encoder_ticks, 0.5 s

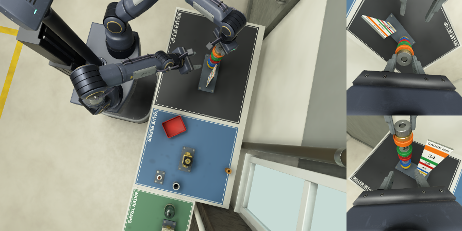R joints -57 28 -21 110 -33 12 30, 473 89 209, 58 41 -70, 57 -82 0, 56. L joints 7 47 52 56 -53 101 -106, 569 150 258, 0 0 -100, -68 73 0, 41. Torso joints 464. Base. Camera 451 -286 1252, -2 9 -100, 97 23 0
1404,2372,1813,3296,1676,2180,2387,56,2130,2585,2641,2682,1450,3201,846,41,464,0,0,2048

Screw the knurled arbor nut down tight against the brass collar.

1403,2370,1813,3296,1676,2182,2387,56,2155,2610,2723,2683,1394,3229,216,54,463,0,0,2048
